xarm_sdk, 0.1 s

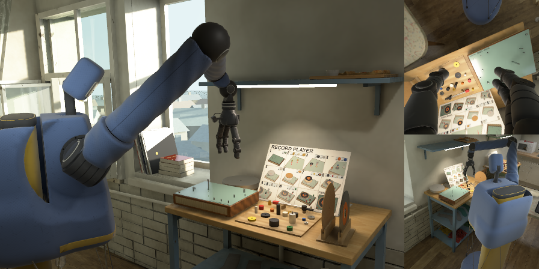R 687 -103 309, 0 0 -100, 0 100 0, 102, tips 0 -64 184, 15 61 184, -15 61 184. Base. Camera -71 -1486 623, 41 90 -15, 91 -42 -3
arm.set_servo_cartesian([686.9, -103.5, 309.0, 179.9, -0.1, 180.0])
arm.set_gripper_position(572)
arm.move_thumb(0.0, -64.1, 184.2)
arm.move_index(15.2, 60.9, 184.4)
arm.move_middle(-15.2, 60.9, 184.4)
base.move(0.0, 0.0, 0.0)

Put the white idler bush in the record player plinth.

arm.set_servo_cartesian([686.8, -103.4, 309.2, 179.8, -0.1, 180.0])
arm.set_gripper_position(340)
arm.move_thumb(0.0, -46.1, 185.2)
arm.move_index(15.2, 33.9, 183.4)
arm.move_middle(-15.2, 33.9, 183.4)
base.move(0.2, -0.1, 0.0)
